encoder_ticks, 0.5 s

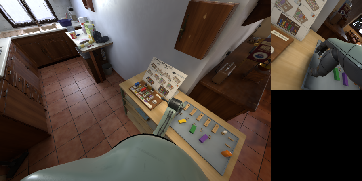R joints 16 9 119 -12 -93 16, 571 -166 908, 1 1 -100, 81 -59 0, 72, tips 19 10 149, 31 101 150, 8 102 150, -13 49 79. Torso joints 637. Base. Camera 104 25 1614, 62 21 -76, 32 -95 0
2232,2153,3401,1916,994,2232,72,19,10,149,31,101,150,8,102,150,-13,49,79,637,0,0,2048

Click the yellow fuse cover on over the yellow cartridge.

2289,2152,3383,1812,966,2369,72,19,10,149,31,101,150,8,102,150,-13,49,79,637,0,0,2048
